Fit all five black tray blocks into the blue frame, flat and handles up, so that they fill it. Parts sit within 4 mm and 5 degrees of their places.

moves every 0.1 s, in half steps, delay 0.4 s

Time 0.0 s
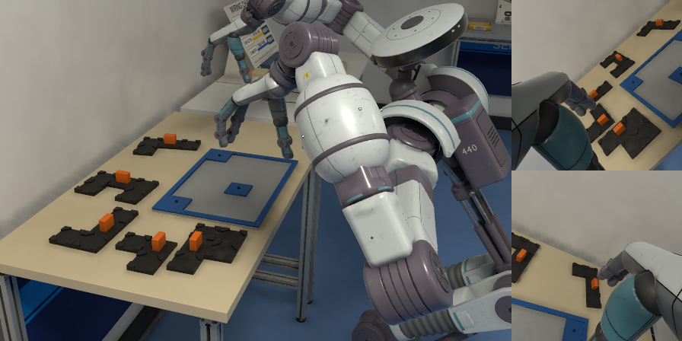C525 R481611656500600500414500550119t521486652i530630654m506630655e573580734 L504612528500600500586500449119t521514652i530370654m506370654e566638443

hold
B499502504
B497507514
B493513528
B489520542
B486525554
B483529563
B482532568
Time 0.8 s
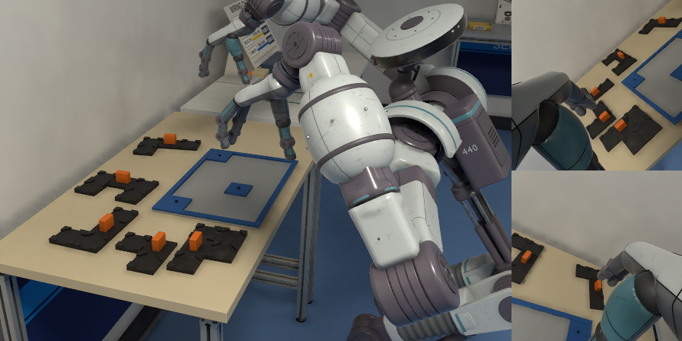C525 R480611651500600500412500548119t521486652i530630654m506630655e570580732 L506612523500600499587500451119t521514652i530370654m506370654e568638441

B481533571
B481533572
B481532569
B483529563
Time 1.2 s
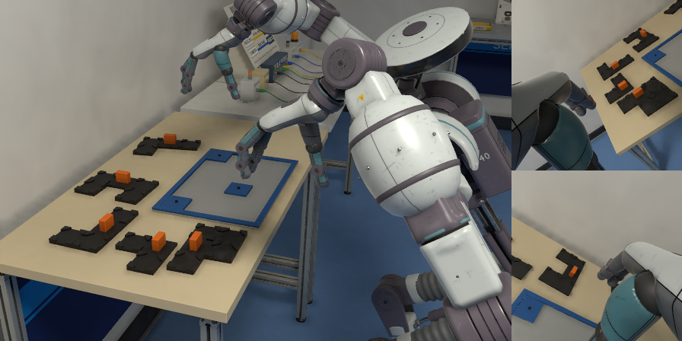C525 R473611609500600500406500533119t521486652i530630654m506630655e550580708 L520612488500600499594500467119t521514652i530370654m506370654e592638421

B486525554
B489520544
B492514531
B496507516
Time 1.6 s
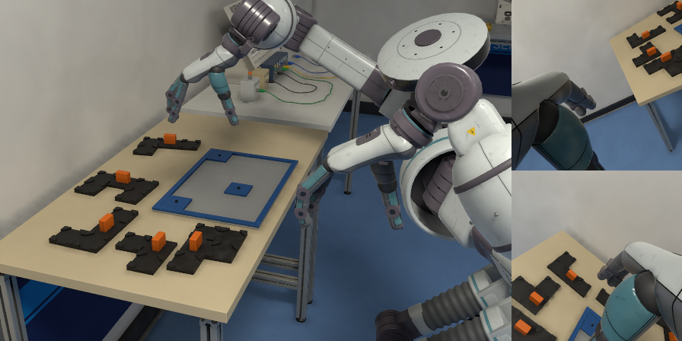C525 R474611558500600501401500512119t521486652i530630654m506630655e529580670 L545612449500600500599500487119t521514652i530370654m506370654e631638399

hold
hold
hold
hold
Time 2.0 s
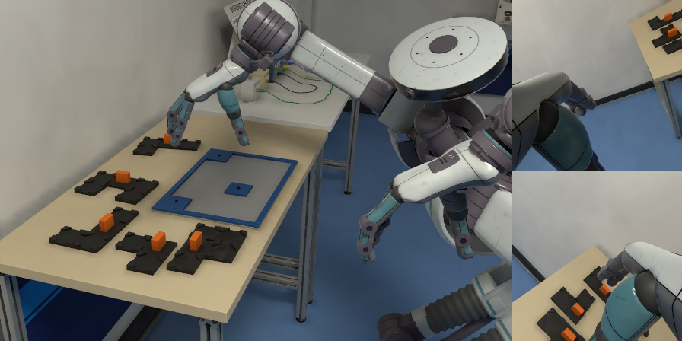C525 R480611529500600501400500501119t521486652i530630654m506630655e520580644 L563612430499600500600501499119t521514652i530370654m506370654e658638389

hold
hold
hold
hold
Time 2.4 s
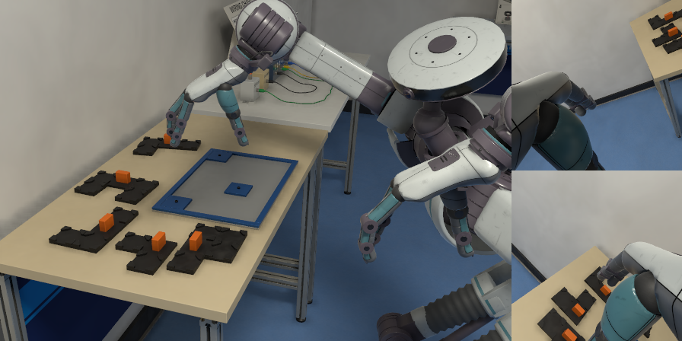C525 R479611531500600500400500501119t521486652i530630654m506630655e519580644 L563612431500600499600500499119t521514652i530370654m506370654e659638389

R484526507500504500500t500501501i500499501m500498500
R469554511500508500500t500505501i500495501m500495500
R452584517500512500500t500508501i500492501m500492500e485542513
R441600523500516500500t500511501i500491500m500490500e483548511
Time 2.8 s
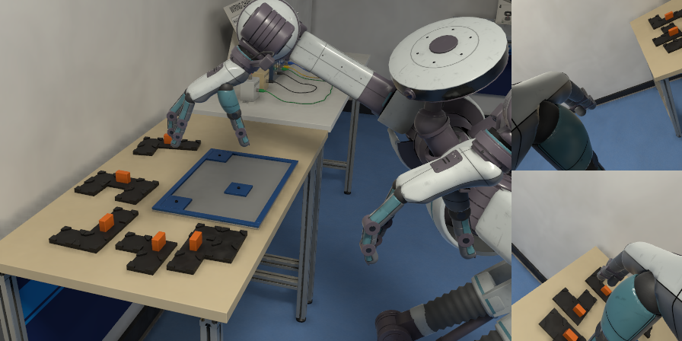C525 R479611530500600500400500500119t521486652i530630654m506630655e519580643 L563612431500600499600500499119t521514652i530370654m506370654e659638389

R438610526500516500500t500512501i500495499m500489500e482554510
R438610526500516500500i500497498m500489500e482556507
R438608526500516500500i500496499m500489500e483556509
R439608524499516501500t500501498i500493499m500489500e483556503
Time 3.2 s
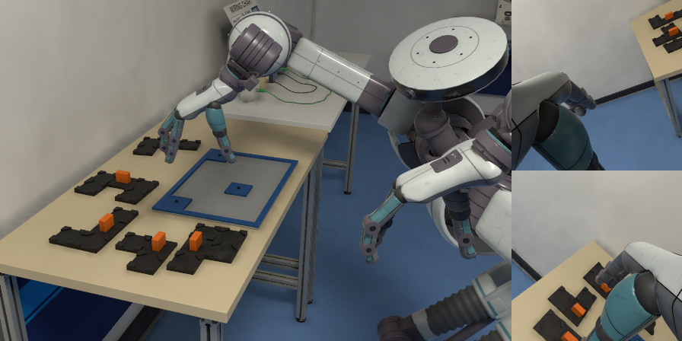C525 R472624533500600500400500507110t521491653i530619657m506624654e517585645 L563612431500600499600500499119t521514652i530370654m506370654e659638389

R439608524499516501500t500504499i500491500m500489500e484556502
R444606523500516503500t500508500i500490500m500489500e486554500
R458588517501512501500t500510500i500489500m500489500e487544499
R473564510501508501500t500511500i500489500m500489500e491536497
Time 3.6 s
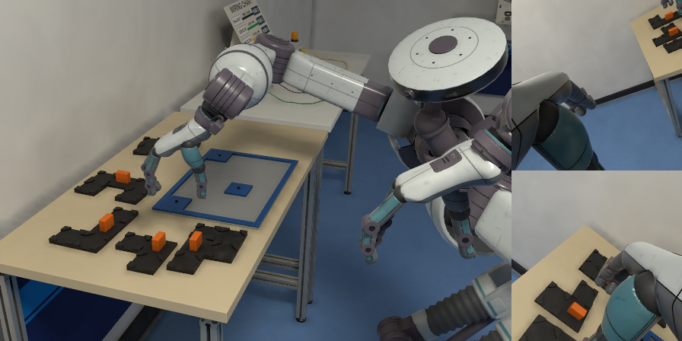C525 R458647538501600500402501519089t522503654i530614655m506610654e513597646 L563612431500600499600500499119t521514652i530370654m506370654e659638389

R489532506t500510500i500489500m500489500e496518499
R497510503t500510500i500489500m500495500
R500498500499500501500t500510500i500495500m500496500
Rt500510500i500495500
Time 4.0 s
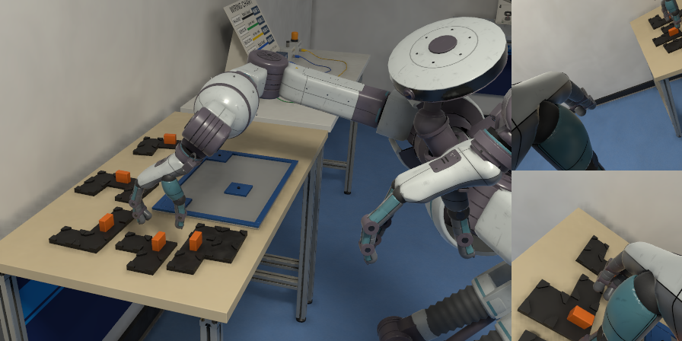C525 R448666542501600500404501528070t522510654i530602655m506598655e510608646 L563612431500600499600500499119t521514652i530370654m506370654e659638389

Rt500505499i500495499m500496499
Rt500499500i500498500m500499500
R500506497t500501500i500497500m500497500
R500514494t500504500i500497500m500496500
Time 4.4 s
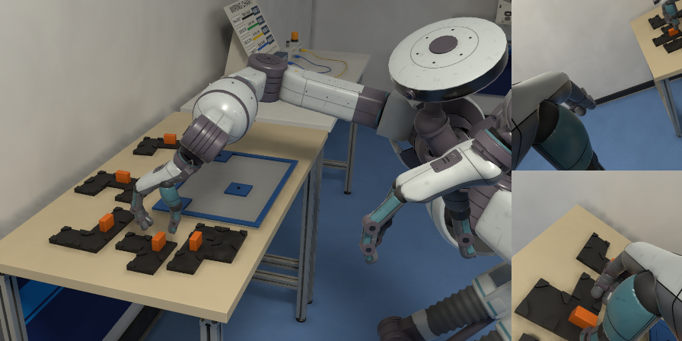C525 R447670543500600500405500530045t522524654i530590655m506588655e509611645 L563612431500600499600500499119t521514652i530370654m506370654e659638389

R500524492i500495500m500495500
R499530493t500505500i500496500m500495500
R499530496t500504500i500496500m500496500
R500526500t500504500i500495500m500495500
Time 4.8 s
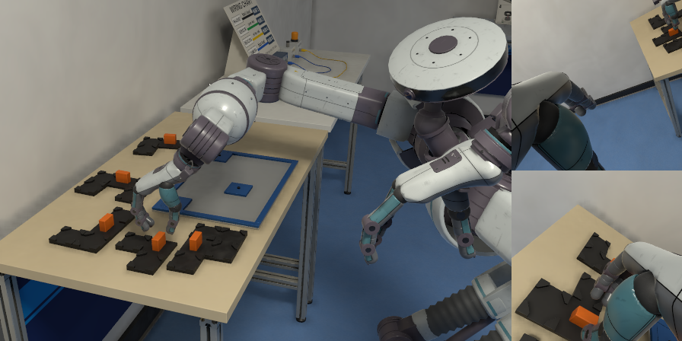C525 R447671542500600500405500530038t522527653i529586655m506585654e509611645 L563612431500600499600500499119t521514652i530370654m506370654e659638389

R503522500t500505500m500495500e499506499
R500516500i500495500m500495500
R499510499t499505500i500495500m499500500
R500508500t499505500i500495500m500501500
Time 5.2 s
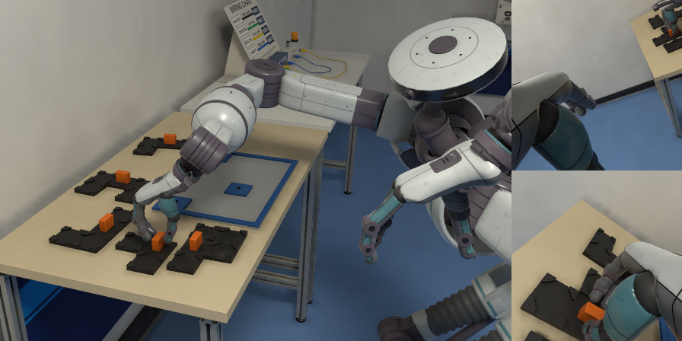C525 R446677541500600500405500530027t522533653i529580654m506579654e508614644 L563612431500600499600500499119t521514652i530370654m506370654e659638389

R500506500t500505500i500495500m500502500
R500504500t501504499i500497499m500498500
R500506500t501510497i500493498m500495499
Rt502517495i500489496m500493498
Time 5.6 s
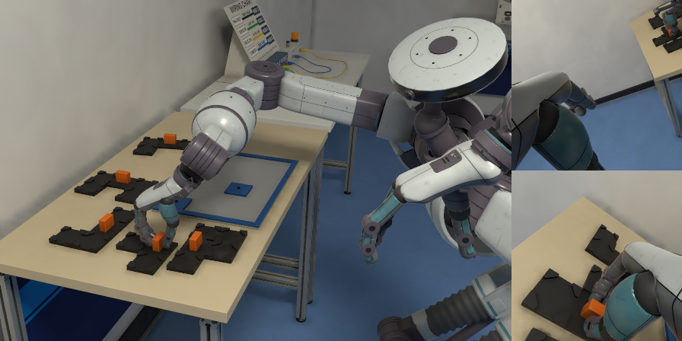C525 R446680541500600500405500530018t522537653i529575655m506574654e508616644 L563612431500600499600500499119t521514652i530370654m506370654e658638388

Rt502517495i500489496
Rt502518495i500488496m500494498
hold
R500492500
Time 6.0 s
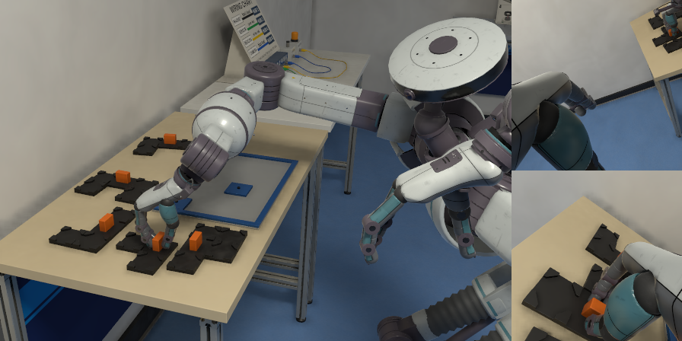C525 R447681541500600500405500530014t522540653i530573655m506574654e508616644 L563612431500600499600500499119t521514652i530370654m506370654e658638388

R501470501
R503440517500494500500e513470524
R509414542500484500500e527454555
R516416575500472500500e544462592
R523444605500460500500e562490628
R525472623499454499500e577512647
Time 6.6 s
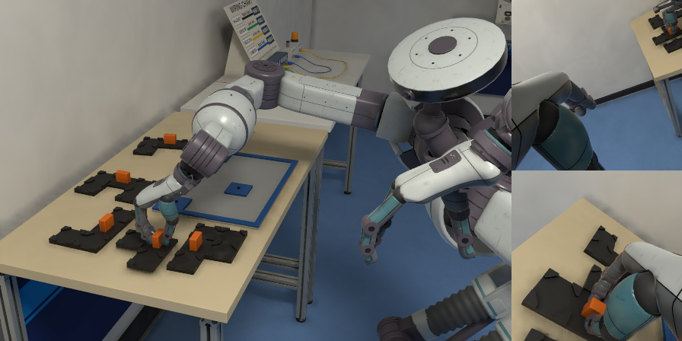C525 R447677542500600500404500529013t522540653i530573655m505573655e508615644 L563612431500600499600500499119t521514652i530370654m506370654e658638388

R526490630499452499500e590524648
R528498631499452499500e600530641
R529500630497452500500e605532629
R528498629497450500500e608530613
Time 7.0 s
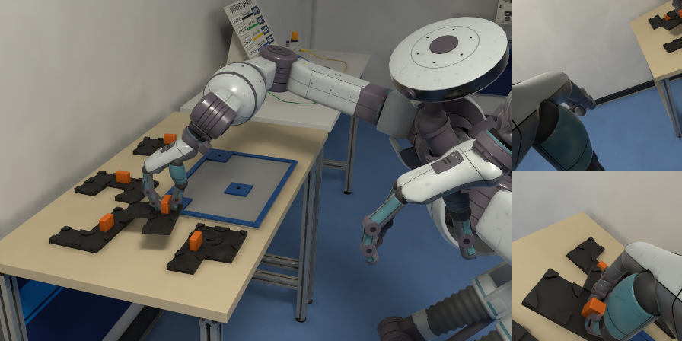C525 R450663559499600501400499506013t522540653i530573655m505573655e517609662 L563612430500600500600500499119t521514652i530370654m506370654e659638389

R526500630499450499500e607530597
R525500631499452499500e605530584
R526502633499452499500
R526500633499452499500
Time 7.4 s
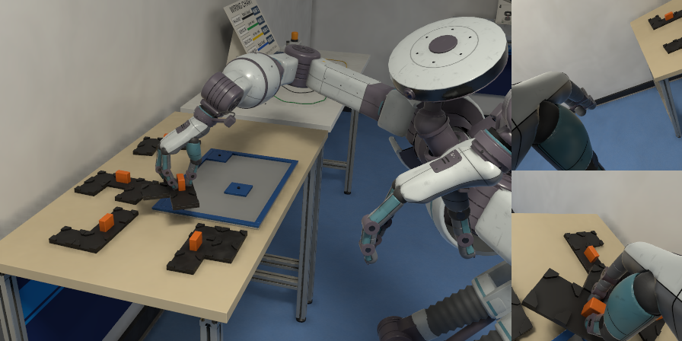C525 R456662587499600500404499471013t522540653i530573655m505573655e537614692 L563612431500600500600500499119t521514652i530370654m506370654e659638389

R525500631499450499500
R526502630499450499500e567522535
R526504630500452497500e554512525
R523506624500454497500
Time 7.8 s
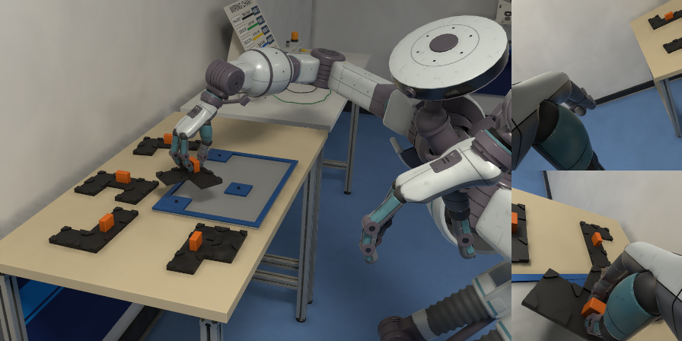C525 R462662614499600500421500439013t522540653i530573655m505573655e560620710 L563612431500600500600500499119t521514652i530370654m506370654e660637389

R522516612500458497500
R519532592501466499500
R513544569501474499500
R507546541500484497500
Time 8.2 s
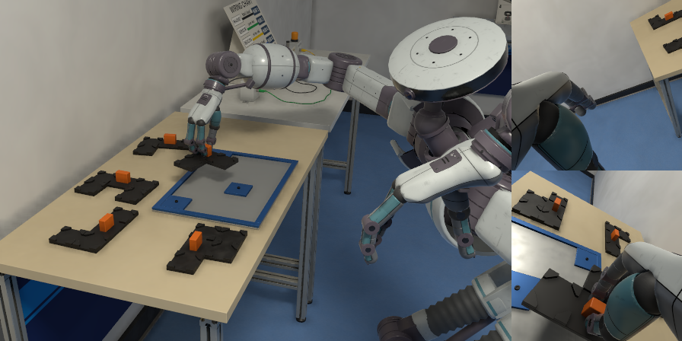C525 R467662639499600500445499417013t522540653i530573655m505573655e575626719 L563612431500600500600500499119t521514652i530370654m506370654e659638389

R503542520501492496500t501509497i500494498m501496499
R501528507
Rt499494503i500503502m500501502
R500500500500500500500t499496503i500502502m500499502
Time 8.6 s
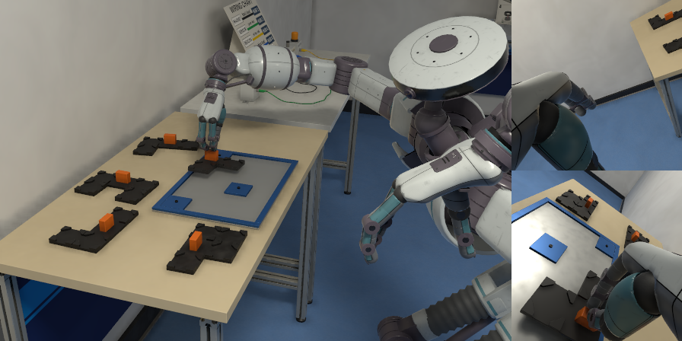C525 R471669660499600499469499405000t523551650i530565652m506569653e581629721 L563612431500600499600500499119t521514652i530370654m506370654e659638389

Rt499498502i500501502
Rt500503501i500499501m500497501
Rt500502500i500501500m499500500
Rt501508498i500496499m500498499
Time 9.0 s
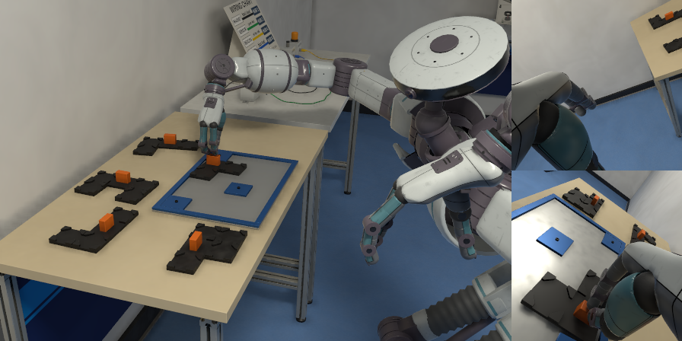C525 R471672661500600499471499404000t522548652i530565653m506567653e580630721 L563612430500600500600500499119t521514652i530370654m506370654e659638389

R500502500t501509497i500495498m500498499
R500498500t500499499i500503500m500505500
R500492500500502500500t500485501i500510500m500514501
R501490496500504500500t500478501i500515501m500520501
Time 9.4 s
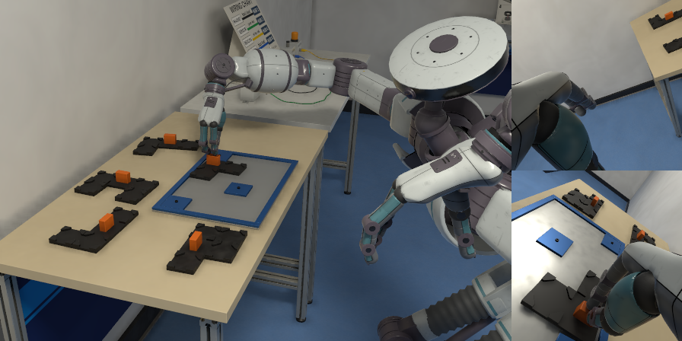C525 R471672661500600499472499404000t521549653i530566654m506565654e581630721 L563612431500600499600500499119t521514652i530370654m506370654e659638389

R503490494501508501500i500518501m500517501
R503494494503510500500m500510500
R503496494501508499500
hold
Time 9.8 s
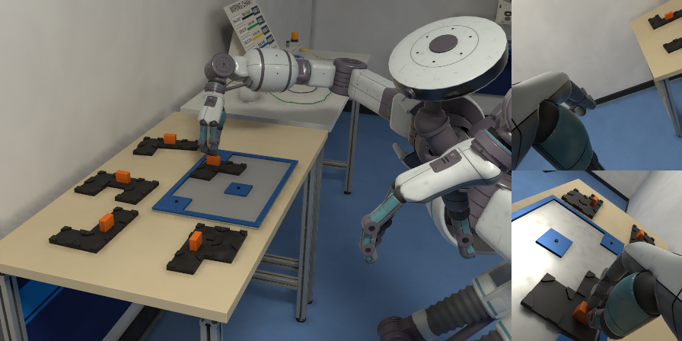C525 R471671661500600499471499404009t521544653i530571654m506573654e581630721 L563612431500600499600500499119t521514652i530370654m506370654e659638389

hold
hold
hold
R500510500t500505500i500496500m500497500
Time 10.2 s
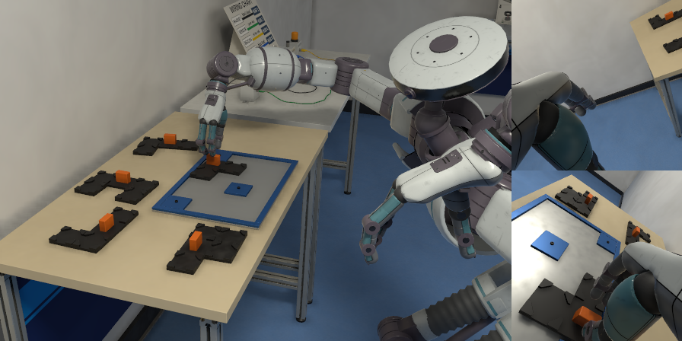C525 R472670659500600500465500406037t521530653i530586655m506587655e582630721 L563612431500600499600500499119t521514652i530370654m506370654e659638389

R500520500t500507500i500494500m500495500
R501526501t500507500i500494500m500495500
R501528501t500505500i500493500m500495500
R500526500t500505500i500493500m500495500
R500522500t500505500i500493500m500495500
R499516499t500505500i500493500m500495500
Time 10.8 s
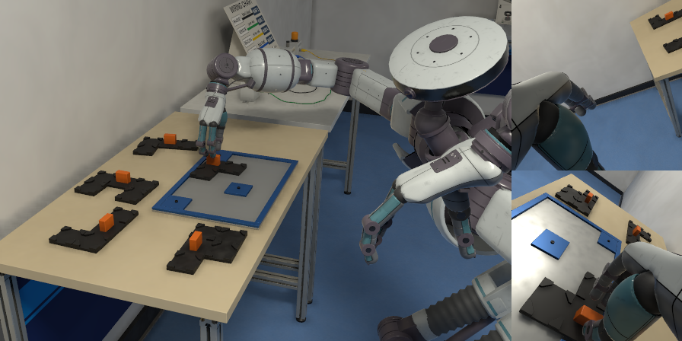C525 R472671659500600500465500406033t521531654i530585655m506585655e582630721 L563612431500600499600500499119t521514652i530370654m506370654e659638389

R500512500t500500499i500499499m500495500
R500510500t500500499m500495500
R500510500t500505499i499494499m500499500
R500508500t501512498i499490498m500498499
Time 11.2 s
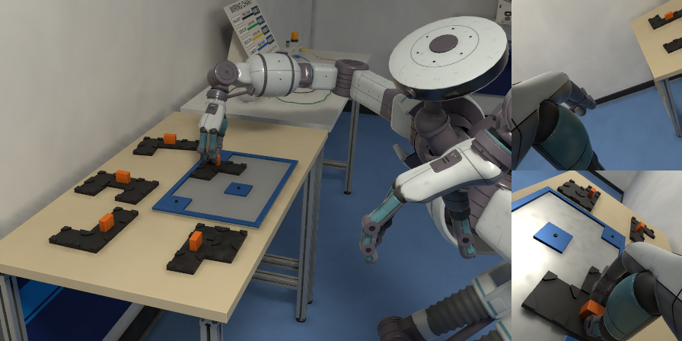C525 R472677659500600500465500406017t522539654i530576655m506578655e583632722 L563612431500600499600500499119t521514652i530370654m506370654e659638389

R501506501t501519495i499486496m500496497
R501506501t502521494i500486495m500495497
Rt502520494
Rt502519494i500486495
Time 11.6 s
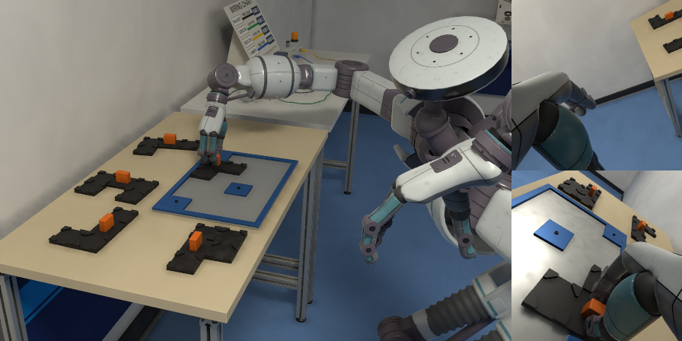C525 R472679659500600500465500406016t522538653i530575655m506574655e583632722 L563612431500600499600500499119t521514652i530370654m506370654e659638389

R500506500
hold
R499502501
R499498501500498500500
R496496504500494500500
R494496506500492500500
R493498504500492500500
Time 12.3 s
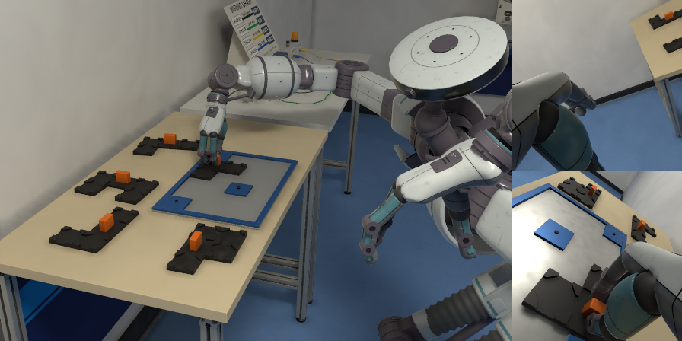C525 R472679659500600500465500406013t521541653i530573655m506574654e583632722 L563612431500600499600500499119t521514652i530370654m506370654e659638389

R496500504500494500500
R499502501
R499504501
hold
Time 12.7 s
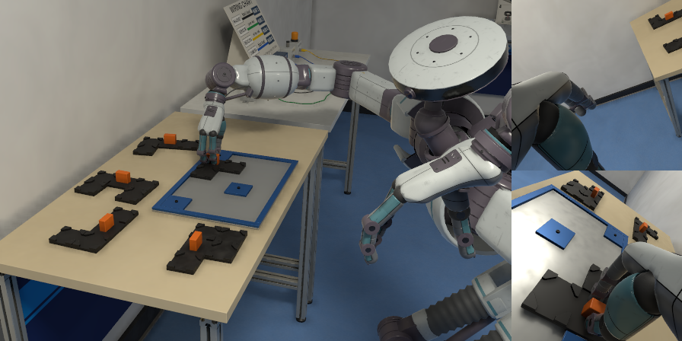C525 R471679660500600500469500405013t521541653i530573655m506574654e581632721 L563612431500600499600500499119t521514652i530370654m506370654e659638389

hold
hold
R500502500500502500500e504492501
R499500501500504500500
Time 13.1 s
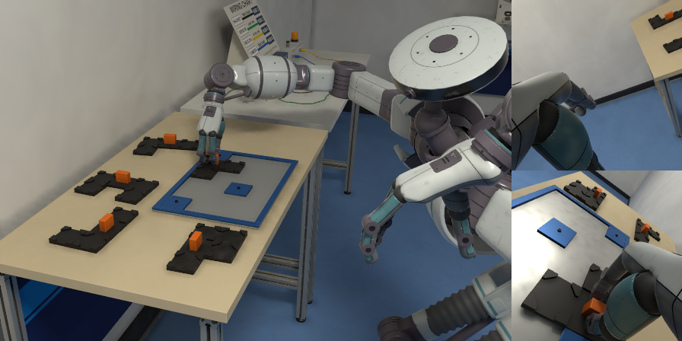C525 R470679661500600500471500404013t521541653i530573655m506575654e580633721 L563612431500600499600500499119t521514652i530370654m506370654e659638389

hold
hold
R499500499500502500500
R499500499500504500500
R500500500
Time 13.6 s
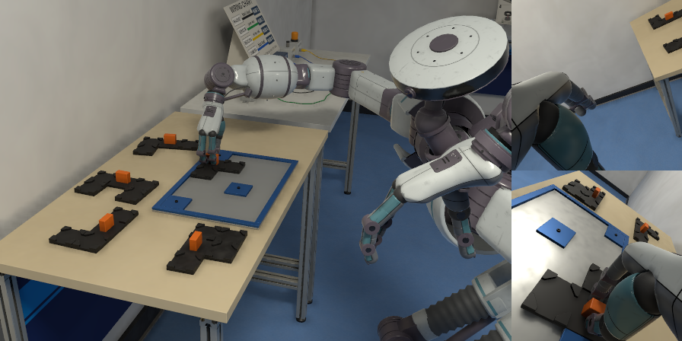C525 R470679661500600500469500405013t521541653i530573655m506575654e581632721 L563612431500600499600500499119t521514652i530370654m506370654e659637389

hold
hold
R500498500t501510498i499493498m500497499
Rt500501500i500499500m500499500
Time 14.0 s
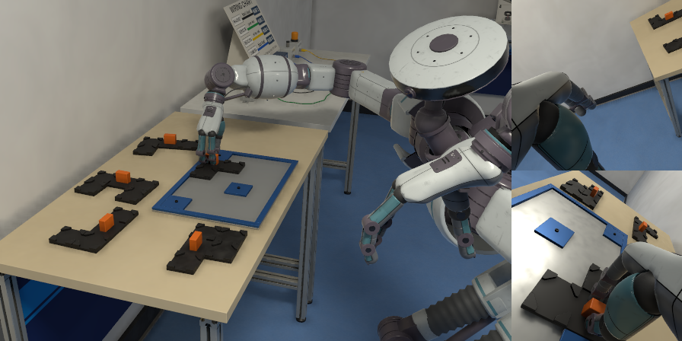C525 R470679660501600500468500405013t521541653i530573655m506575654e581632721 L563612431500600499600500499119t521514652i530370654m506370654e659637389

Rt500499500i500501500m500501500
hold
Rt500500499i500501499m500501499
Rt500499500i500501500m500502500
Rt500496500i500505500m500505500
R499486499t501492499i500510499m500508500
R496458499t501491499i500511499m500510500
R480436492t500494500m500506500
R449428475500502500500
